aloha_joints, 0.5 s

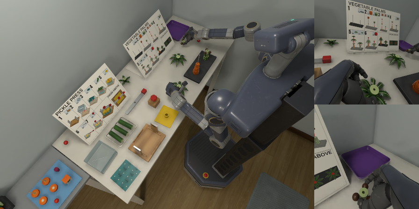R joints 31 77 -112 46 57 -22 97, 747 -248 54, 34 44 -83, 79 -61 0, 23, tips 15 20 124, 15 72 126, 6 44 68, -10 41 60, -21 40 54. L joints 42 -13 -33 113 31 -59 14, 450 93 73, 20 -71 -68, -96 -27 0, 32, tips 15 -14 124, 15 -79 125, 7 -44 74, -10 -40 66, -21 -39 60. Torso joints 639. Base. Camera -77 639 1170, 40 -28 -87, -63 -78 -3
[0.732, -0.224, -0.584, 1.978, 0.548, -1.027, 0.250, 0.34, 0.015, -0.014, 0.124, 0.015, -0.079, 0.125, 0.007, -0.044, 0.074, -0.010, -0.040, 0.066, -0.021, -0.039, 0.060, 0.540, 1.341, -1.957, 0.811, 1.000, -0.385, 1.685, 0.24, 0.015, 0.020, 0.124, 0.015, 0.072, 0.126, 0.006, 0.044, 0.068, -0.010, 0.041, 0.060, -0.021, 0.040, 0.054, 0.639, 0.000, 0.000, 0.000]

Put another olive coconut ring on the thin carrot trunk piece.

[0.732, -0.222, -0.585, 1.978, 0.546, -1.028, 0.254, 0.34, 0.015, -0.014, 0.124, 0.015, -0.079, 0.125, 0.007, -0.044, 0.074, -0.010, -0.040, 0.066, -0.021, -0.039, 0.060, 0.725, 1.506, -1.879, 1.387, 0.712, -0.769, 2.095, 0.08, 0.015, 0.028, 0.123, 0.016, 0.064, 0.124, 0.007, 0.044, 0.065, -0.010, 0.042, 0.059, -0.021, 0.041, 0.053, 0.638, 0.000, 0.000, 0.000]
